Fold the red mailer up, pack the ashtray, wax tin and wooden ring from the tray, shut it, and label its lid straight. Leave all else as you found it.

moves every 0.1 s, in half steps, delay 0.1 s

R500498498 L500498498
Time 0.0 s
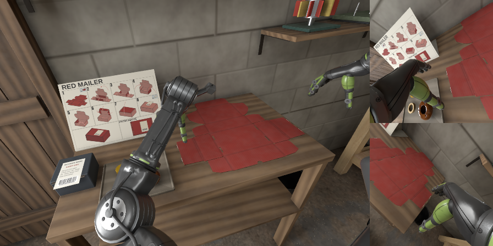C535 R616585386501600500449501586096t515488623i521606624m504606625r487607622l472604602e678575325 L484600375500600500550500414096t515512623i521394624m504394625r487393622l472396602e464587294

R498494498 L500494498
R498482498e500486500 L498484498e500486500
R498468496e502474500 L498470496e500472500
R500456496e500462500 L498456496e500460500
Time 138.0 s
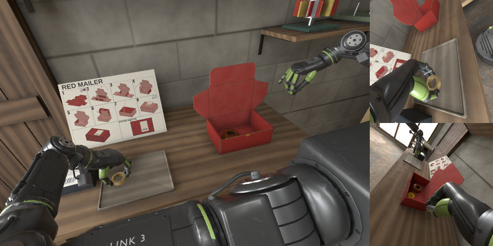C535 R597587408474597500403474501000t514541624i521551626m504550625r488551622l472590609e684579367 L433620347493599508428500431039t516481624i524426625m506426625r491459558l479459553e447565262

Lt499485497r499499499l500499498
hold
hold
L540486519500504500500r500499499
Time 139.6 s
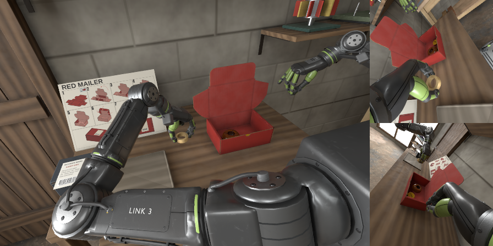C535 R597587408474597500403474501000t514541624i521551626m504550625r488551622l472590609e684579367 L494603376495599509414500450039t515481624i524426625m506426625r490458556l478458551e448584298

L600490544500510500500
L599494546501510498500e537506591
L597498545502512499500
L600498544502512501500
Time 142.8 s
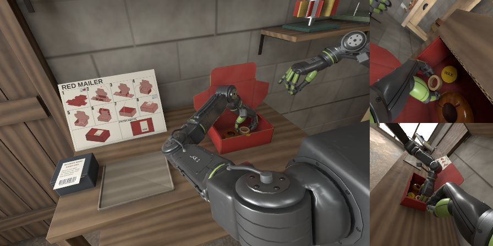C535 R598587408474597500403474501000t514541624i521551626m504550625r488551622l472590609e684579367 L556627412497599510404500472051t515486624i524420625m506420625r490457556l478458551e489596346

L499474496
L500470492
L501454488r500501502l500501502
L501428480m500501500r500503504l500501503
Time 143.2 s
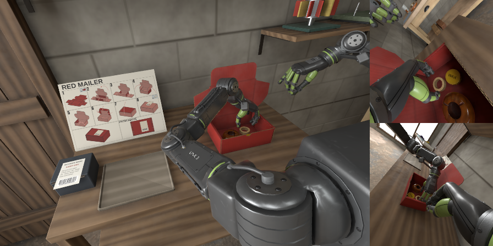C535 R598587408474597500403474501000t514541624i521551626m504550625r488551622l472590609e684579367 L557620411497599510404500473051t515486624i524420625m506419625r490457556l478458551e488592347

L497412472r500502506l501503504
L477416469499496498500r500501504l501502505
L453430466498494493500l500500503e456474480
L429448466499492489500r500500502l500500503e440488463
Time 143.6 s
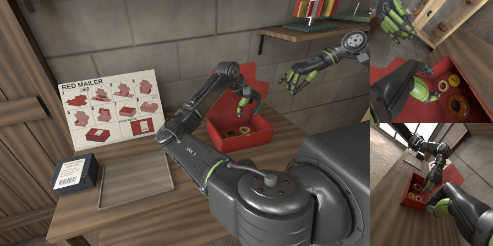C535 R598587408474596500404474501000t514541624i521551626m504550625r488551622l472590609e684579367 L553603405499600510405502470050t515486624i524420625m506420625r490459562l479461556e482586346

L410462465499490487500r500500502e431500448
L402470465499490487500
L402470465499490487500r500500502l500500502
L404470465500490485500r500500502
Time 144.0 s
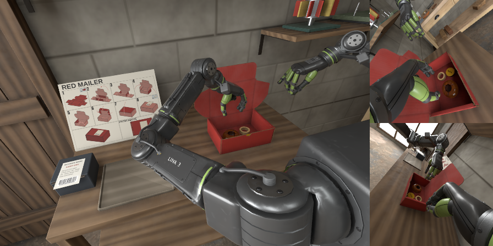C535 R597587408474597500403474500000t514541624i521551626m504550625r488551622l472590609e684579367 L533595398508599511408511463050t515486624i524420625m506420625r490459564l478461558e468586334

L402470465500490485500
L402470465499490487500
L402470465499488487500
L402470465499488487500
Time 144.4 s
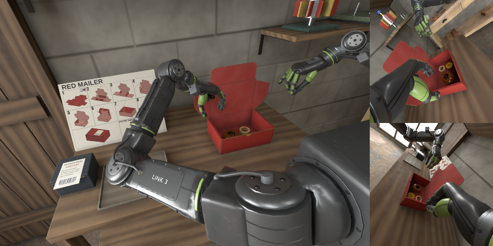C535 R598587408474596500404474501000t514541624i521551626m504550625r488551622l472590609e685579367 L512589390517598512413521456050t515486624i524420625m506420625r490459566l478461560e457587319

L408472466499490487500
L441482480
hold
hold
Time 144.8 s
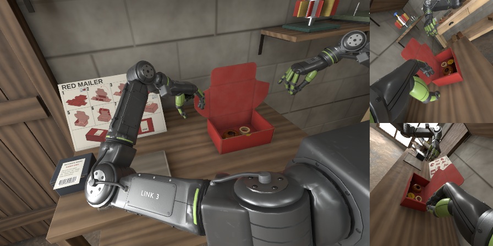C535 R597587408474597500403474501000t514541624i521551626m504550625r488551622l472590609e684579367 L499585386523597513416526452050t515486624i524421625m506420625r490459566l478461560e453586310

L504498499
hold
Lt500503501i500496501m500499501r500501501
Lt500511501i499491501m499492501r500502514l501502505
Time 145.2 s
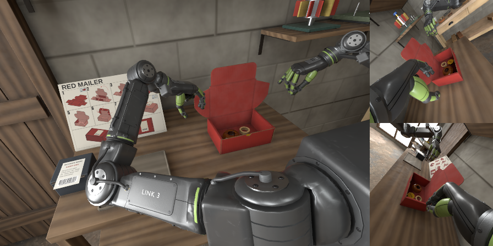C535 R597587408474597500403474501000t514541624i521551626m504550625r488551622l472590609e684579367 L500585386522597513416526452052t515487625i524420626m506420625r490460566l478461560e453586310

Lt500518500i498481500m499483501r498490539l501500525
Lt500521498i498481499m498480500r497458554l497477546
Lm498483500r496433540l492441539
Lt500510498i499495499m499489499r499443517l492437518
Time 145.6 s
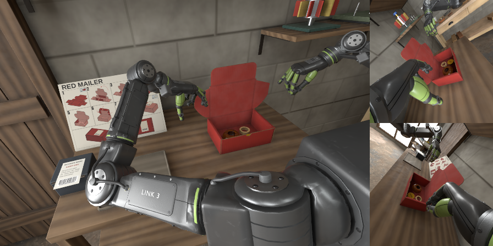C535 R597587408474597500403474501000t514541624i521551626m504550625r488551622l472590609e684579367 L500585386522597513416525452094t515508624i522398625m505400626r487425622l476440606e453586311

Li499496499l496460499
Lr501491498l500483494
Lr500497499
R496486499 L502498499t500495501i500507501m500505500r500504500l501504502
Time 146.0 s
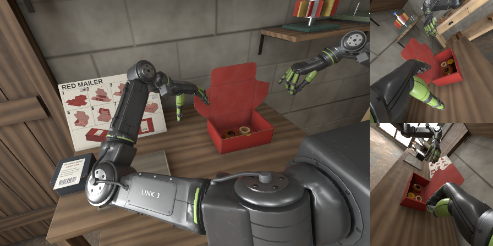C535 R597587408474597500403474501000t514541624i521551626m504550625r488551622l472590609e684579367 L500585386522597513416525452096t515513623i521394624m504394625r487394621l472398604e453586311

R480452505500498500500 L507496496500504500500i500504501r500505500l500504502
R466420509500494500500 L512496495500506500500t500493501i500507501m500505500r500505500l500504502
R459406512501494498500 Lt500493501i500505500m500505500r500505500l500504502
R455410513501494498500 L503498497500502500500t500494500m500505500r500505500l500505502
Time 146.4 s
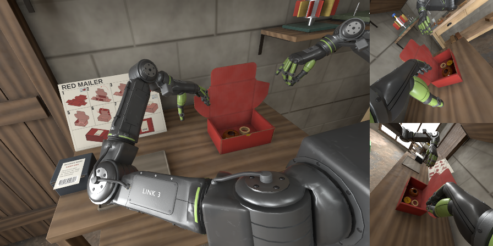C535 R592573411474597499403474498000t514541624i521551626m504550625r488551622l472590609e675574375 L501585386522597512415525455088t515505624i521403626m504400625r487400622l473404607e453586312

R446416514500494500500 Lt500495500i500504500m500505500r500505500
R438426516 Lt500496500i500504500m500505500r500505500l500504501
R426444519500498500500 Lt500495500i500504500m500505500r500505500l500507501
R413458522e417454529 Lt500495500i500504500m500505500r500505500l500507501
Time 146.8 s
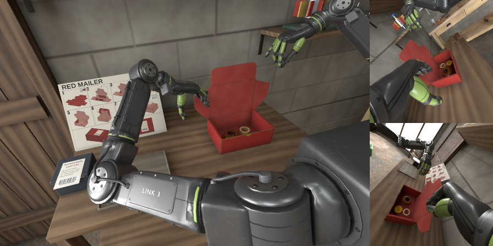C535 R578558415475597498403474495000t514541624i521551626m504550625r488551622l472590609e659564384 L502585385522597512414525455076t515499624i521408626m504407625r488406622l473411609e453586312

R406474524 Lt500495500i500504500m500505500r500505500l500506500
R406480524 Lt500495500i500504500m500505500r500505500l500505500
R406486524 Lt500495500i500504500m500505500r500505500l500505500
R411488521 L501498498t500495500i500504500m500505500r500505500l500506500
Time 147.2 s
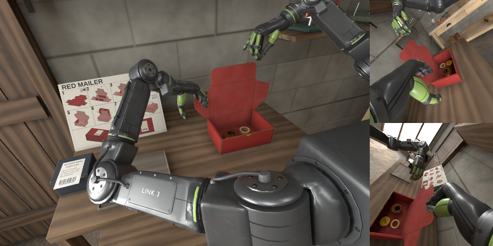C535 R557554420475597498403475494000t514541624i521551626m504550625r488551622l472590609e640556388 L501585386522597512414525455065t515493624i521413626m504413625r488413621l473419609e453585312

R427494517 Lt500495500i500504500m500505500r500505500l500505500
R450506509 Lt500495500i500504500m500505500r500505500l500505500
R475522499 Lt500496500i500504500m500505500r500505500l500505500
R495530495 Lt500496500i500505500m500505500r500505500l500505500
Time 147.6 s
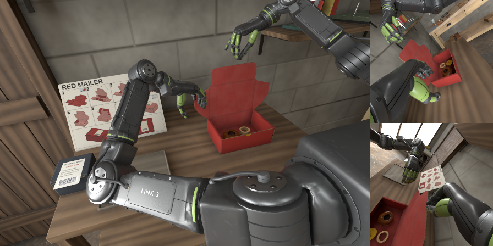C535 R545555423475597498403475494000t514541624i521551626m504550625r488551622l472590609e629555388 L501585385523597512414525455054t515487624i521418626m504419625r488419621l473425609e453586311

R505518495 Lt500496500i500505500m500505500r500505500l500505500
Lt500496500i500505500m499505500r500505500l500505500
Lt500496500i500505500m499505500r500505500l500505500
Lt500496500i501505500m500505500r500505500l500505500
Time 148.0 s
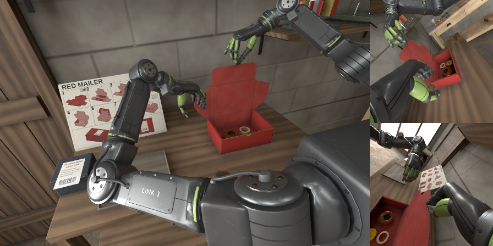C535 R545558422475597498403475495000t514541624i521551626m504550625r488551622l472590609e630557389 L501585385522597512414525455043t515483624i520424626m504425625r488425622l472432609e453586311

Lt500496500i501506500m500505500r500505500l500505500
Lt500496500i500506500m500505500r500505500l500505500
Lt500495500i500506500m500505500r500505500l500505500
Lt500495500i500506500m500505500r500505500l500505500
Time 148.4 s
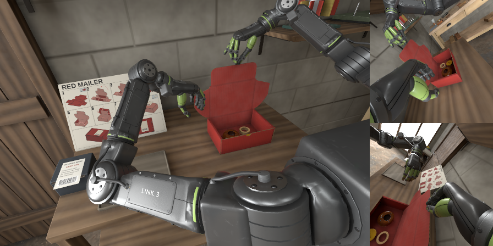C535 R545558422475597498403475495000t514541624i521551626m504550625r488551622l472590609e630557389 L501585385522597512414525455032t515478624i521431626m504431625r488431622l472438609e453586311

Lt500495500i500506500m500505500r500505500l500505500
Lt500495500i500506500m500505500r500505500l500505500
R502500499 Lt500495500i500506500m500505500r500505500l500505500
R504504501 Lt500495500i500506500m500505500r500505500l500505500
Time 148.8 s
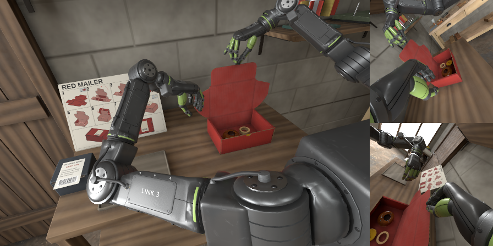C535 R545558422475597498403475495000t514541624i521551626m504550625r488551622l472590609e630557389 L501585385522597512414525455019t515472624i521438626m504437625r488437622l472444609e453586311

R504508501 Lt500495500i500506500m500505500r500505500
R505508497 Lt499495500i500506500m500505500r500505500
R505506489 Lt499495500i500506500m500505500r500505500
R507504481 Lt500495500i500506500m500506500r500505500
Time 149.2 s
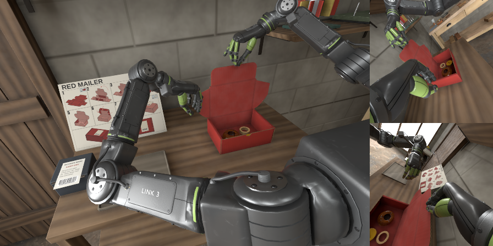C535 R545560422474597499404474494000t514541624i521551626m504549625r488551622l472590609e631559389 L501585385522597512414525455007t515466625i521445626m504443626r488443622l472447609e453586311

R508504477500498500500 Lt500494500m500506500r500505500
R509506475e519506499 Lt500494500r500504500
R509508474 Lt500494500r500503500e498496499
R512512470 Lt500496499i500503499m500502499
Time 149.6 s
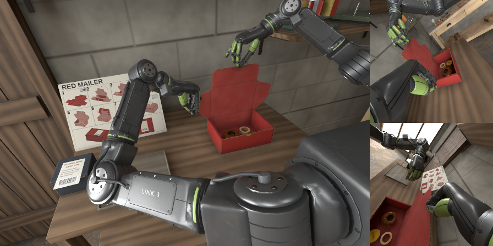C535 R546560417474597499404474493000t514541624i521551626m504549624r488551622l472590609e636560389 L501585385523597512414525455000t515460625i521449626m504449626r488448622l472448609e453585311

R510514470 Lt501489496i499507497m500503498
R511518476 Lt502482492i499511495m501505497
R509520484 Lt503480491i499511495m501505497
R508522488 Lt502489496i499507497m500503499
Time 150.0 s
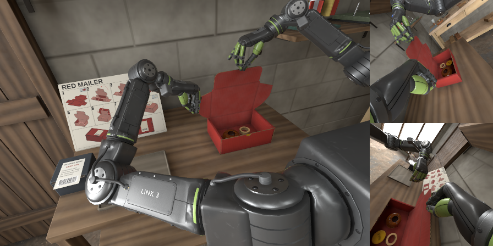C535 R548561411473596499404473493000t514541624i521551626m504549624r488551622l472590609e639562389 L501585385523597512414526455000t515456623i522450625m504451624r488449622l472448609e453585311

R507526489m500500501 Lt501499500i499503499m499500500
R507530489 Lt500500499i499502499
R509534490 Lt500499499
R509538490 Lm501501500
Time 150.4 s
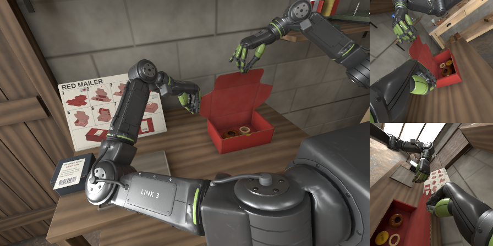C535 R548562407473596499404473493000t514541624i521551626m504548623r488551622l472590609e642564389 L501585385522597512414526455000t514458623i522449625m503450624r488449622l472448609e453585311

R509542490499502498500
R508540488504504499500
R508536486513506499500
R507536483521506500500
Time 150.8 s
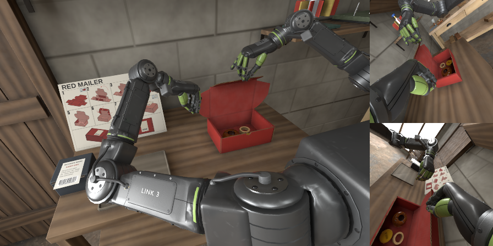C535 R549570405473596504404474494000t514541624i521551626m504550625r488551622l472590609e646568388 L501585386523597512414525455000t514458623i522449625m504451625r488449622l472448609e453585311

R506540485525506501500
R503542488527508501500
R502544494529510502500
R502542501531510502500e523512492
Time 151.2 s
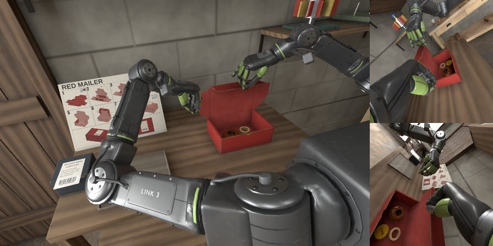C535 R549578403473593525404474494000t514541624i521551626m504549624r488551622l472590609e652572386 L501585385523597512414526455000t514458623i522449625m504451625r488449622l472448609e453585311

R501542502532508503500e523512492
R500540506532508503500e514518494
R498540508531508502500
R497534510531510502500
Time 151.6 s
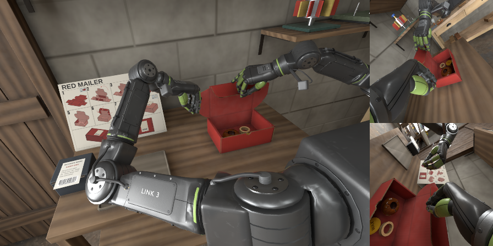C535 R549586405474584547404474494000t514541624i521551626m504549625r488551622l472590609e656575385 L501585385522597512414525455000t514458623i522449625m504451625r488449622l472448609e453585311

R497530510529508502500
R502506501506502500500
R508478488482496499500
R509464484473492499500
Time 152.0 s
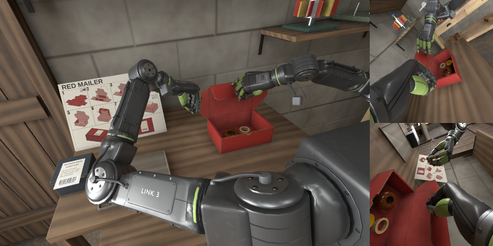C535 R549587405475582552404474494000t514541624i521551626m504549625r488551622l472590609e656576385 L501585386522597512414525455000t514458623i522449625m504451625r488449622l472448609e453585311

R508466488478492498500 Lt501497500i499503499
R505466489478494498500
R505462489473494499500
R511454489471492500500
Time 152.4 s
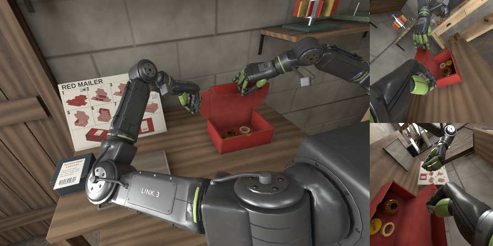C535 R550580402474590535404474494000t514541624i521551626m504549625r488551622l472590609e655571385 L501585385522597512414525455000t514458624i521449625m504450625r488449622l472448609e453585311

R521452491468490504500
R536460497472486511500
R553470504476486520500 L502498499501500498500i500503499
R565480512479486525500 L496500505506504487500
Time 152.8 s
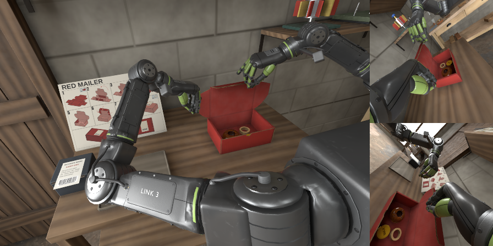C535 R556572401464592513407465491000t514541624i521551626m504549625r488551622l472590609e659573384 L501585385523597512415526455000t515458624i521449626m504450625r488449622l472448609e453585311

R570488515480486528500 L486502515509508474500
R573498520481486530500e553548467 L478506519511508466500
R576506527483486531500 L478506519514508464500
R579520536485488533500 L478506519514508464500
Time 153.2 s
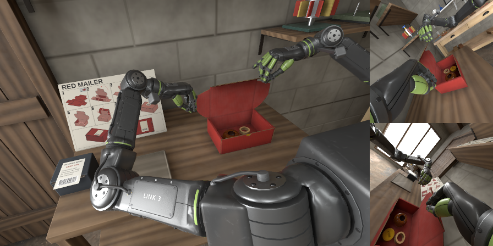C535 R571571405444583496418444489000t514541624i521551626m504549625r488551622l472590609e670583377 L498586390545587518421548463000t515458624i521449626m504450625r488449622l472448609e454592310

R583536546489490534500 L480506519513508466500
R583550552490492535500 L482506520513510466500
R580556555493494533500 L480506519513510466500
R578558557493494531500e492544485 L482510522513508466500
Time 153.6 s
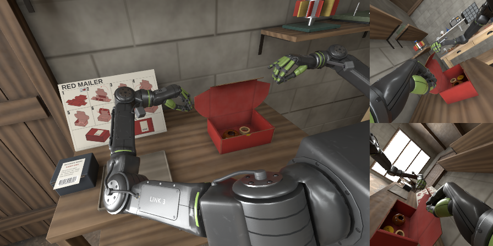C535 R588579416425565487436424489000t514541624i521551626m504549625r488551622l472590609e674596370 L494587394567571522434571474000t515458624i521449626m504450625r488449622l472448609e459599314

R574556556495494532500e474542497 L483510524513508466500
R547554554495496526500e451538513 L489514534513508468500
R517552552495496517500 L498520545512508470500
R481542545497496510500 L513524551507506481500
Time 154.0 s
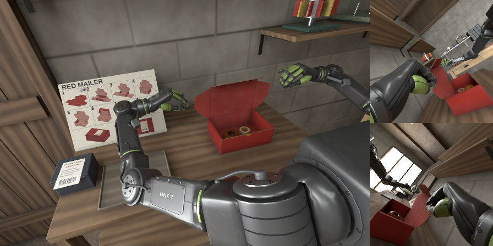C535 R599591428414548483453412491000t514541624i521551626m504549625r488551622l472590609e666604371 L492589402583550524452587486000t515458624i521449626m504450625r488449622l472448609e467602324

R459530534 L524524548502502492500
R466516518 L519512528
R485504502 L508502508
hold
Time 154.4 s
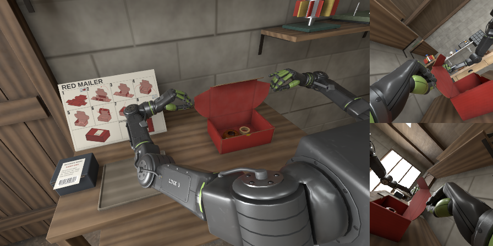C535 R593595433413547482454412491000t514541624i521551626m504549625r488551622l472590609e658603376 L495593410585546523455589487000t515458624i521449626m504450625r488449622l472448609e472601331

hold
hold
hold
hold
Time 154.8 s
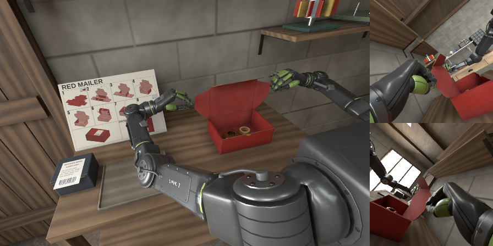C535 R593595433414547482454412491000t514541624i521551626m504549625r488551622l472590609e658603376 L495593410585547524455588487000t515458624i521449626m504450625r488449622l472448609e472601331

R501498498 L499498498
hold
R499498498 Lt500498499
hold
hold
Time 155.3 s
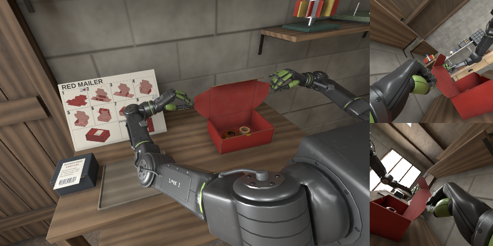C535 R592595433414547482454412491000t514541624i521551626m504549625r488551622l472590609e658603376 L495593410585547524455588487000t515458624i521449626m504450625r488449622l472448609e472600331

R491498493 L511496497
R484498489 L519496497
R483498487 L519498497
R487498488 L518498497502500501500
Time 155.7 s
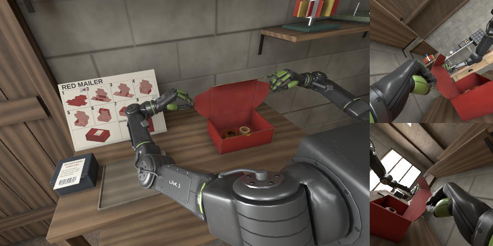C535 R590595432414547482454412491000t514541624i521551626m504549625r488551622l472590609e658604375 L498593410585547524455588487000t514459624i521449625m504451625r488449622l472448609e472602331

R491498487 L514496494
R494498486 L513498489
R494500484 L513500489
R493502481 L514502487
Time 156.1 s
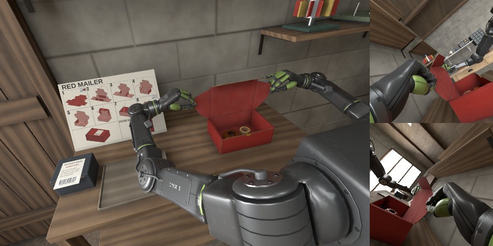C535 R589595430414547483454412491000t515541624i521551626m504547623r488551622l472590609e659606373 L500592408585547524455588488000t515459624i521449625m505453624r488449622l472448609e472604328

R493502481 L516502486e493508488
R491502479 L518502486m499497501
R490504476 L521504485
R490506475 L522506481t501496499
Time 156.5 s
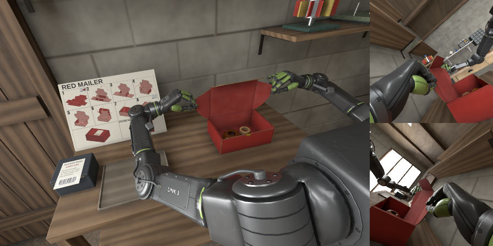C535 R589595427413547483454412491000t515540625i521551626m504545623r488551622l472590609e662608371 L501592406585546525455589488000t515460624i521449625m504454623r488449622l472448609e470607325

R491506473 L522506479
R493504471 L522504479
R492500469e517508484 L523500477
R489498466e517508484 L526500474m500498501
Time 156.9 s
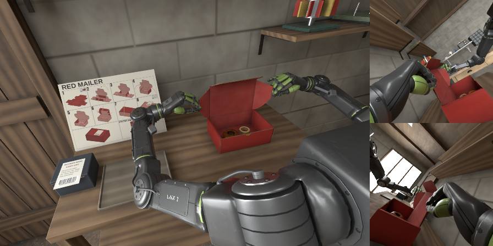C535 R588596422414547483454412491000t515540625i521551626m504547623r488551622l472590609e665611367 L505593402585547524455588488000t515459624i521449625m504452624r488449622l472448609e469610320

R482498466e512510485 L532500476
R478498467 L534498480
R474498472 L534498489
R473498478 L533498493m500499501
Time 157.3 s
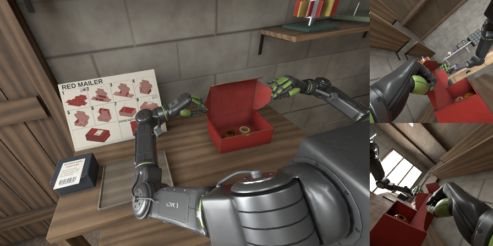C535 R584596415414547482454412491000t515540625i521551626m504547624r488551622l472590609e667613364 L511593397585547524455588488000t515459624i521449625m504452624r488449622l472448609e469614316

R469500483 L534500499
R468500489 L532500505
R469498493 L531498507
R470496496 L531498508
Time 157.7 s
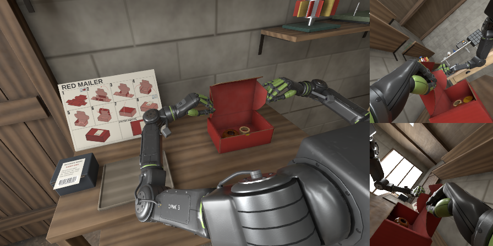C535 R577596412414547482454412491000t515541625i521551626m504548624r488551622l472590609e664615365 L518593398585547524455588487000t515459624i521449625m504452624r488449622l472448609e472616317

R470496496l501500500 L528498510
R478498496 L519498507
R512498503t501502499i500499499m500502500r499501500l499496501 L486496498t500499499i500501500m500498500r500497501l500498500e492490500
R545496508t501498500i500504500m500506501r499504500l500483502 L454496487t500504500i500496500m500494501r499493501l500495500
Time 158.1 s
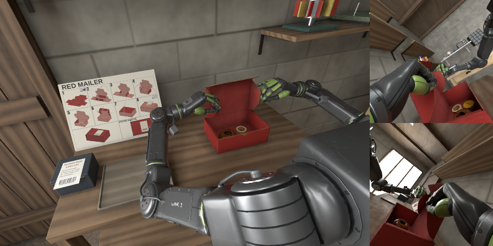C535 R573596412414547482454412491000t515541624i521551626m504549625r488551622l472590609e662615366 L522593400585547524455588487000t515459624i521449625m504451625r488451621l472448609e472615318

R563496511t500495500i500507500m500508501r500504500l501476501e529486493 L439494481t500507500i500492500m500492500r500494500l501494500
R563496511t500495500i500507500m500509501r500507500l503477499e528484495 L439496481m500492501r500492500l500494500
R557496512t500494500i500506500m500507500r500506500l501489498e524486496 L444496485t500506500i500494500m500491500r500494500l500494500
R549496511498500499500t500495500i500505500m500505500r500506500l500497499e516490496 L451496489496498499500t500504500i500496500m500493500r500494500l500495500
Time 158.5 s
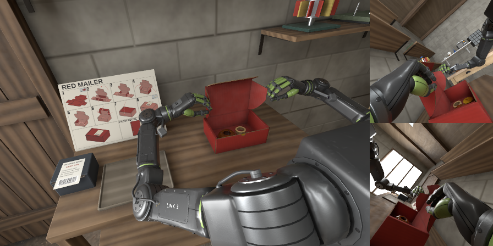C535 R585595415414547482454412491006t515536624i521558625m504557625r488557622l473564610e668612364 L510593397585547524455588488007t515465624i522442626m504443625r488443621l472441609e468613315

R530496510488506499500i500503500e505500495 L468496497488494497500m500497500l500496500
R513494514478510496500t500497500i500503500m500503500r500503500l500502500e500508492 L484496506479490494500t500502501i500497500m500499501r500497500l500497500
R498496514472512494500 L495496511473488493500
R494496515469514493500t500498500i500502500m500502500r500502500l500502500 L498496516469486492500t500502500i500498500m500499500r500498500l500498500
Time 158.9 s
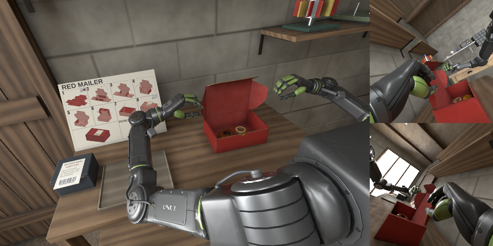C535 R591595418413547482452412503015t515532624i521562625m504562625r487562622l473564609e670613363 L504592397585547523459588475015t515468624i521438625m504438626r488438621l472436609e466612313

R494494515468516495500 L500496516470484490500
R494494515468516495500t500498500i500502500m500502500r500502500l500502500 L500496516470484490500t500502500i500498500m500498500r500498500l500498500
R492496514468516495500 L500496516469484492500
R492494514469516493500t500498500i500502500m500502500r500502500l500502500 L498494516469484492500t500502500i499498500m500498500r500498500l500498500
